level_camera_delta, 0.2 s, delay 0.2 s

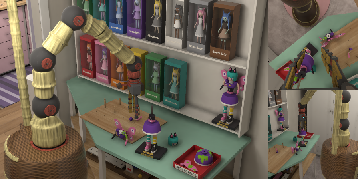R -4 1046 1880, 0 100 -1, -27 1 96, 61. Base. Camera 2064, 0 44 90, 100 1 0

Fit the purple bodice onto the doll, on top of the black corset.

R477521525500534500500 B500500500
